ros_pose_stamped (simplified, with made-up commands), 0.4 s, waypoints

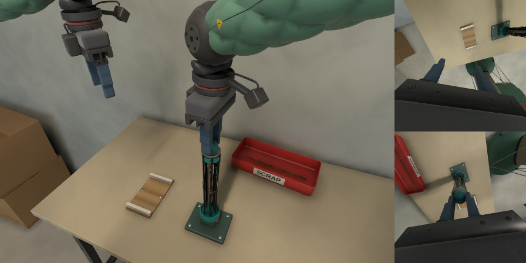R 601 61 1027, 0 1 -100, -100 -8 0, 25. L 561 323 1101, 0 0 -100, -32 -95 0, 70. Camera 295 -122 1322, 65 46 -60, 57 -82 -2
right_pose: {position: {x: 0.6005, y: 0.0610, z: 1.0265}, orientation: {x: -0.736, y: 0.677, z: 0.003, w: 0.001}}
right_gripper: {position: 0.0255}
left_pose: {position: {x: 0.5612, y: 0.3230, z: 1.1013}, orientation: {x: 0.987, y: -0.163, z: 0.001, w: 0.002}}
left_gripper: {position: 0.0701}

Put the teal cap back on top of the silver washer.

right_pose: {position: {x: 0.6015, y: 0.0607, z: 1.0245}, orientation: {x: -0.874, y: 0.485, z: 0.000, w: 0.000}}
right_gripper: {position: 0.0398}
left_pose: {position: {x: 0.5609, y: 0.3230, z: 1.1013}, orientation: {x: 0.987, y: -0.163, z: 0.002, w: 0.001}}
